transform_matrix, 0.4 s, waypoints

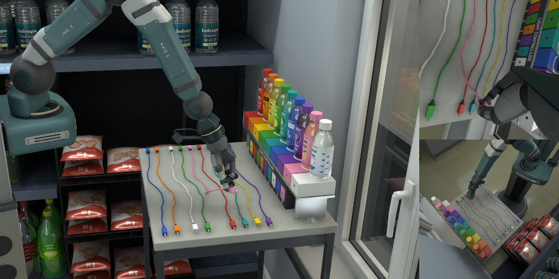R 470 -345 95, -14 -63 -76, 80 38 -46, 1, tips 15 36 124, 16 60 125, 6 45 63. Base. Camera -174 -1384 752, 45 80 -39, 87 -48 1
matrix: -0.583 0.800 -0.140 0.470 0.674 0.381 -0.634 -0.345 -0.454 -0.464 -0.761 0.095; gripper: 0.001; thumb: 0.015 0.036 0.124; index: 0.016 0.060 0.125; middle: 0.006 0.045 0.063
base: 0.000 0.000 0.000

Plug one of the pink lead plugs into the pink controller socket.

matrix: -0.870 0.492 0.011 0.509 0.341 0.618 -0.709 -0.331 -0.356 -0.613 -0.705 0.094; gripper: 0.000; thumb: 0.015 0.043 0.122; index: 0.017 0.052 0.123
base: 0.000 0.000 -0.001
